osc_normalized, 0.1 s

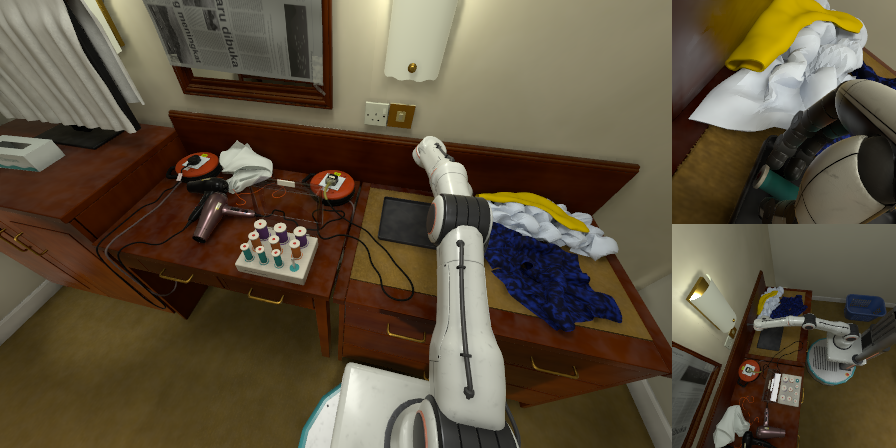R 826 -98 28, 4 -1 -100, -3 -100 0, 29, tips 21 41 176, 34 92 178, 9 91 178, -14 57 94, -30 55 84. Base. Head 13 48. Camera 20 174 747, 65 15 -74, 22 -98 0

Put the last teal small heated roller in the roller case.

[-0.002, 0.000, -0.008, 0.000, 0.000, 0.000, 0.57, 0.000, 0.000, 0.000, 0.000, 0.000, 0.000, 0.000, 0.000, 0.000, 0.000, 0.000, 0.000, 0.000, 0.000, 0.000, 0.000, 0.000, 0.000, 0.000, 0.000]
